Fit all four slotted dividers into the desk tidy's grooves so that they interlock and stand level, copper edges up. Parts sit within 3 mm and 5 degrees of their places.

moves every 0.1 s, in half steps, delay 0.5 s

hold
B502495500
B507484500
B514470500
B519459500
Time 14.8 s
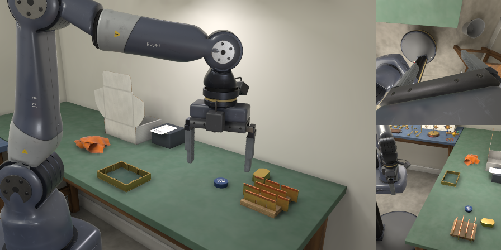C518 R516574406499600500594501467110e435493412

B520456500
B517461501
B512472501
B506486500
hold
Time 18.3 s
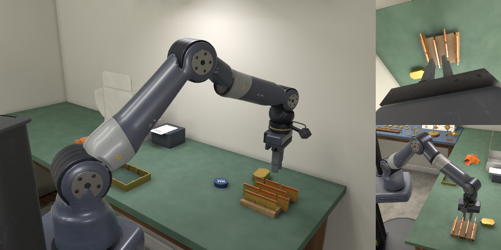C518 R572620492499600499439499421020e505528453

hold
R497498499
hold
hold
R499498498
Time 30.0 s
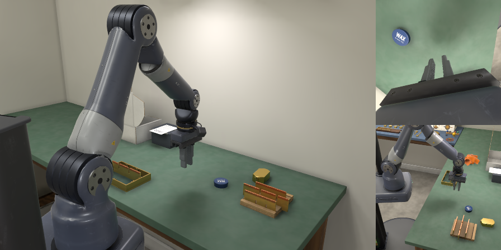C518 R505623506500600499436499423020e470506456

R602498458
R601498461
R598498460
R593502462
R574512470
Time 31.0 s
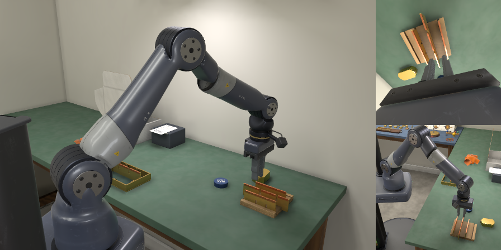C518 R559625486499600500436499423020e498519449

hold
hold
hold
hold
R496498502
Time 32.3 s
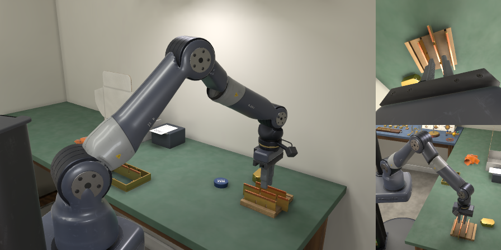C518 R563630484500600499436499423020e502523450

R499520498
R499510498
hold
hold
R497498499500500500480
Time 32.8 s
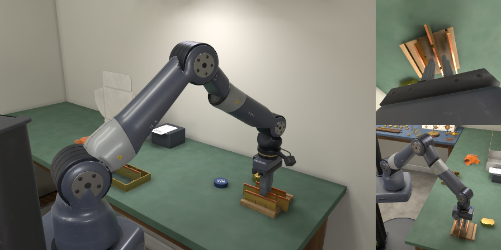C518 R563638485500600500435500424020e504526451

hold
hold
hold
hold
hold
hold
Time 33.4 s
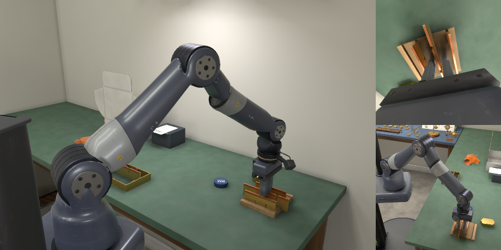C518 R563640485500600500435500424016e505527452

hold
R499484498
R499468498
R497446499
R494430501
R478424505500496500500
R461428510500490500500
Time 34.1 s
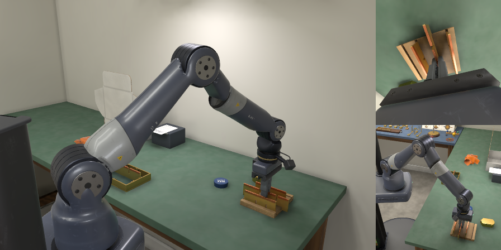C518 R562640485500600500435500424003e505527452

R438446518500478500500
R419466524500464500500
R413484526500452500500
R417494525499444498500
R423498522499440498500
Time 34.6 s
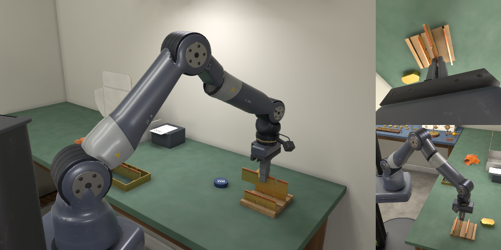C518 R558622486500600500438500422003e496517449

R426498521500438500500
R428498520500438500500
R429498522500438500500
R429498522500440500500
R428498520500440500500
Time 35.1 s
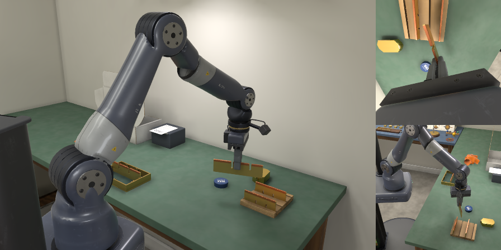C518 R536618493501600500480500402003e482508449

R428496520502438499500
R429496522502438499500
R429498522500438500500
R429498522500440500500
R429498522502440499500
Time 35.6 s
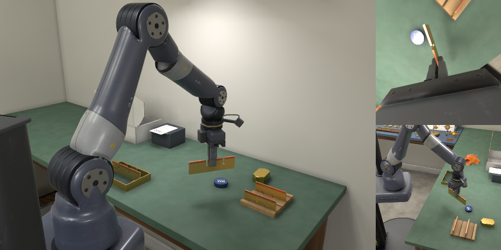C518 R518618498501600501533500405003e474505450

R428498520502438499500
R428498520500438500500
R428496520500440500500
R431496521502440499500
R430498519502440499500
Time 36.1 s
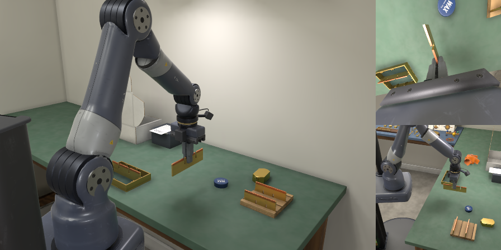C518 R497618505501600503583501445003e463501450

R428498520500438500500
R429498522500438500500
R429498522501440502500
R426496521501438502500
R420496521503440501500
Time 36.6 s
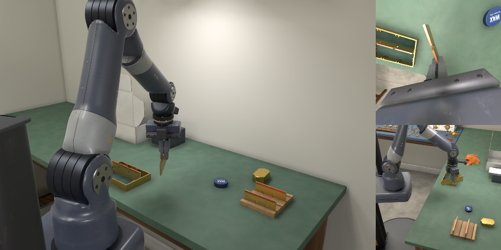C518 R479618511500600504600500495003e457500451

R413498525503444501500
R413500525500456500500
R421502523500470500500
R444516517501482502500
R467528510501492502500
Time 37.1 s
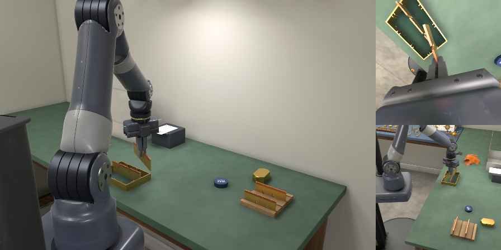C518 R459617517498600503585500552003e450500454

R486530504
R497522499
R503512497
hold
hold
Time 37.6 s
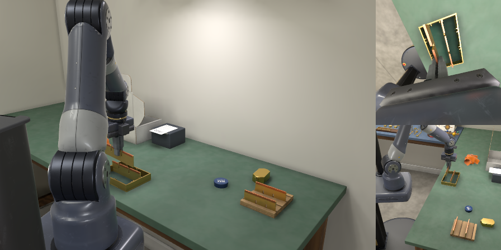C518 R438621523496600503565500576003e441503461

hold
hold
hold
R504496498
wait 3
R499512498
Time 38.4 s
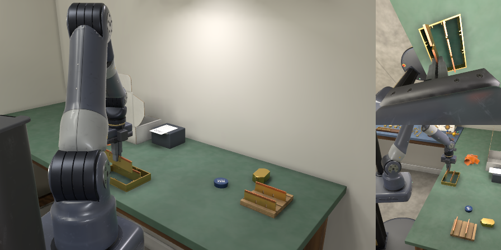C518 R438625523496600503565500576003e441504463

R499526498
R499528498
R501522497
R501518497
R501514497
R501510497
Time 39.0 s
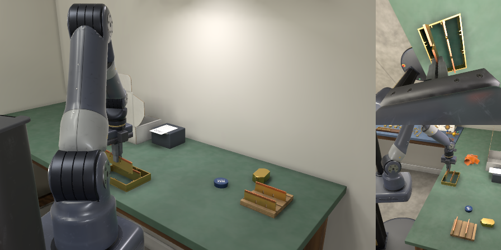C518 R438628523496600503565500576003e441506465

R501504497
R503502497
R505500496
R503502497499500498500
R501504497497500497500
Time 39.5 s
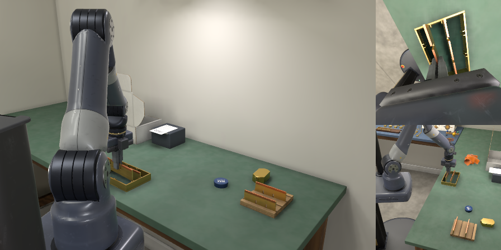C518 R438633523496600503565500576003e441508468

R501508497496498495500
R502510499
R500512500498500496500
R500514500
R499514498499500498500
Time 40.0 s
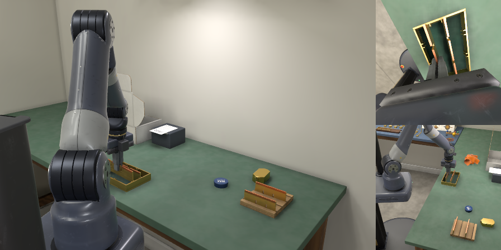C518 R438635523497600502565501576003e441509469

R499510498
R500506500
R502504499
hold
hold
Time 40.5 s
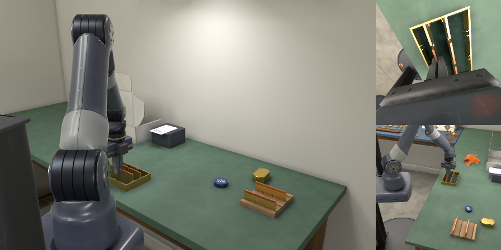C518 R438639523500600500564500577003e440511473

R501502497500500500517
hold
hold
hold
hold
hold
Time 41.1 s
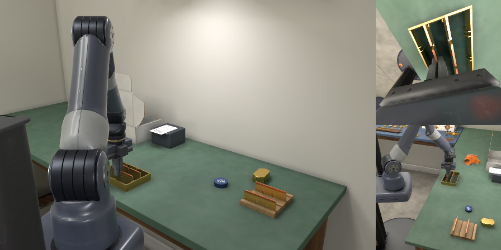C518 R438640523500600500564500577004e440512474

R501482497
R503462497
R508442494
R520430491
R540438483
R562454473
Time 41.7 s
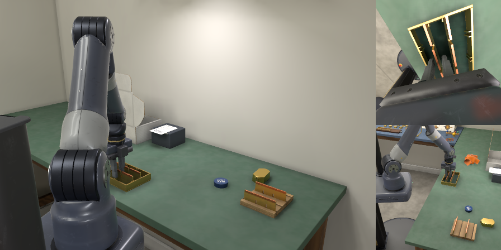C518 R438641523500600500564500577020e440512474

R580476468
R593492462
R599498462
R599500462
R599500462
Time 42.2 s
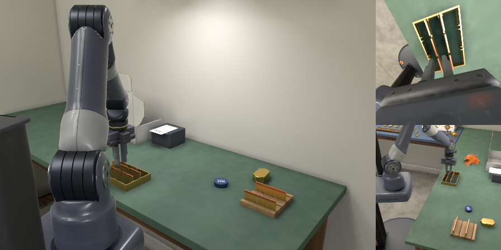C518 R444625521500600500564500577020e444503461

R596500461
R596500461
R599500462
R599500462
R596498461
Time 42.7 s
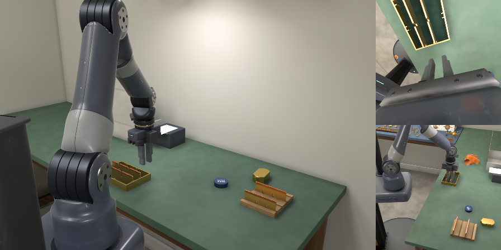C518 R470623511499600500564501577020e455501455

R596498461
R597500463
R597500463
R596498461
R596500461
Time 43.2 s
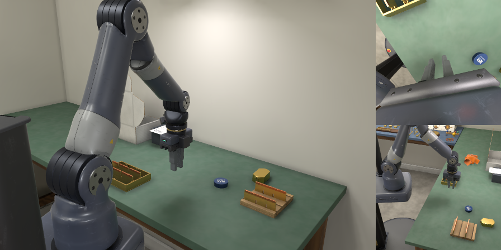C518 R494623501499600500564501577020e464502452

R594500462
R594498462
R596498461
R593500462501500497500
R585502465
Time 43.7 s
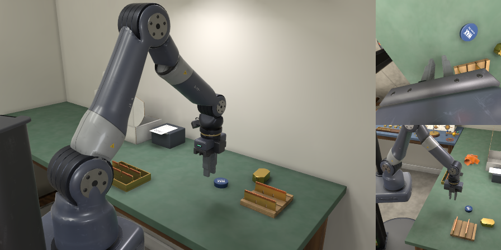C518 R521623491499600500564501577020e477505449

R565512474
R543524484
R522528491
R507522497
R500512500
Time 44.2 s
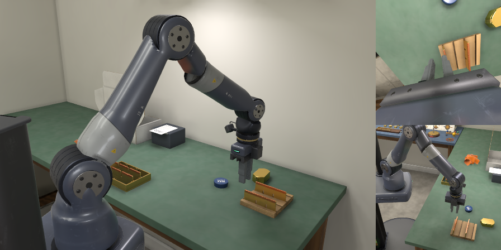C518 R547623481499600501564500577020e491512446

hold
hold
hold
hold
hold
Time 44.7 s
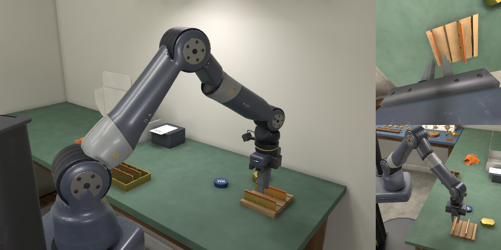C518 R558629477500600501564500577020e499518445

hold
R497498499
hold
R498500501
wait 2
R499510498
R498524501
R498534501
R498536501
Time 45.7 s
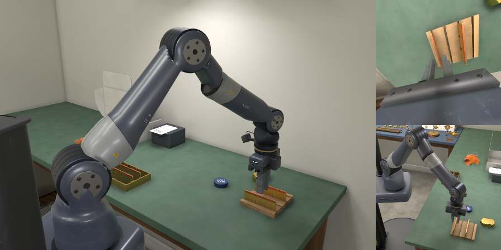C518 R558630477500600501564500577020e499518445

R499530498
R499520498
R499510498
hold
hold
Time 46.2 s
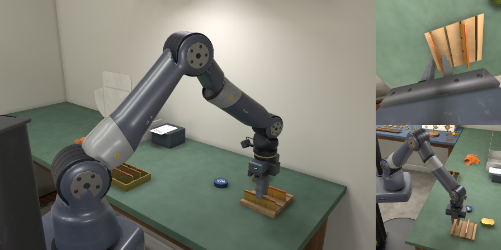C518 R558636477500600501564500577020e500520447

R500498500498500501480
hold
hold
R497498499
hold
hold
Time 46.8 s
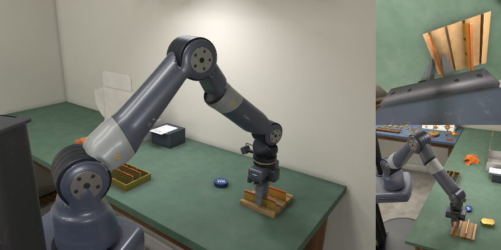C518 R558639477500600500564500577020e503523448

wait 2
R499484498
R499468498
R497448499
R492432501
R479424507500502500500
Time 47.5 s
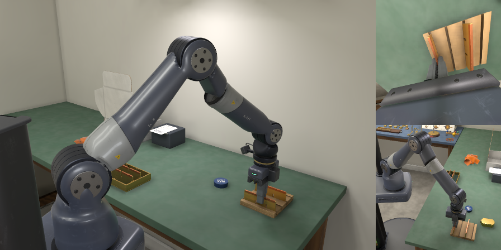C518 R558640477499600500564501577003e503523448

R462430514500506500500
R439450524502512499500
R418470533503520501500
R407486538501530502500
R404496539501538502500
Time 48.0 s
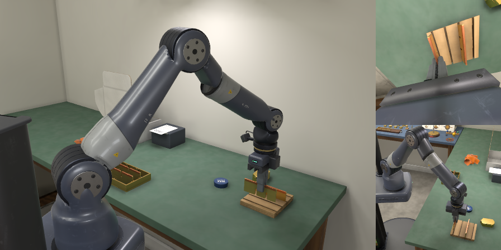C518 R556625478500600500565500576003e496515445

R400500541503544503500
R397498540503548503500
R399498539503548503500
R402498540503546503500
R402498540503546501500
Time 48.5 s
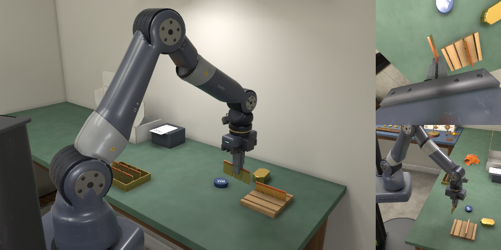C518 R537618486500600500578500562003e484507445

R400498541503548501500
R400498541503548503500
R402498540503548503500
R401498543504548500500
R401498543504546500500
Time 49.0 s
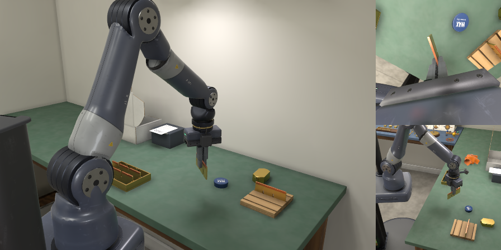C518 R507618498500600503598499518003e468501448

R402498540503546501500
R402498540503548501500
R402498540503544501500
R403498542503538501500
R409500537503530501500
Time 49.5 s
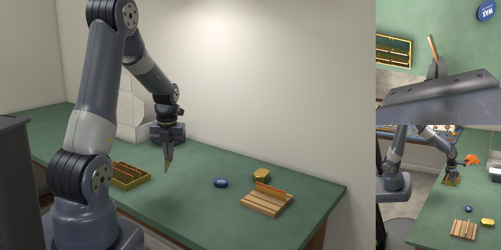C518 R482618508502600505597499477003e458499450

R420504532503520501500
R444516522501510502500
R469528513
R487530506500502500500
R496524502
